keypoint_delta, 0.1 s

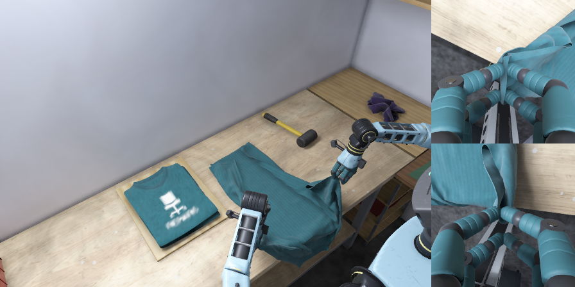R 423 986 780, -20 97 -14, 77 24 59, 0, tips 18 -9 129, 19 5 128, -19 5 128, -19 -5 128. L 73 1008 542, 0 100 0, 47 0 88, 0, tips 18 10 129, 19 -5 127, -19 -8 128, -19 7 128. Base. Camera 2049, -3 71 71, 100 5 0

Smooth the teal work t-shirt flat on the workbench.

R479499481501499497498499500t500519489i500475484m500474482r500526482 L500500500t500481490i500524485m500526484r500474484 B500500500
